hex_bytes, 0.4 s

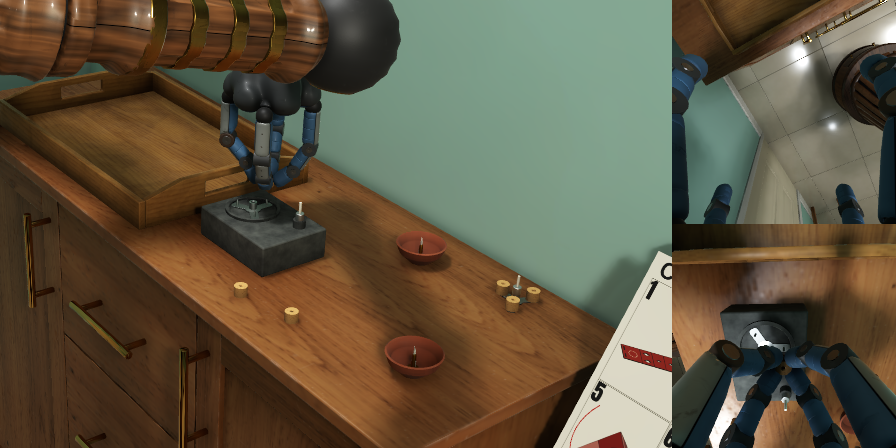R -49 661 1438, 0 100 -1, 99 0 -12, 12, tips 0 -16 178, 14 0 178, 0 16 178, -17 0 178. L -575 393 1620, 6 100 1, 85 -4 -53, 195, tips 0 110 179, 110 0 179, 0 -110 179, -110 0 179. Camera 758, 3 45 89, 100 -7 0

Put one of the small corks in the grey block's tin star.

8058059167FF8067F6FFF80080080080D7EF80180080080080B8017F47FF800800800800800000800800800800800800800800800800800800
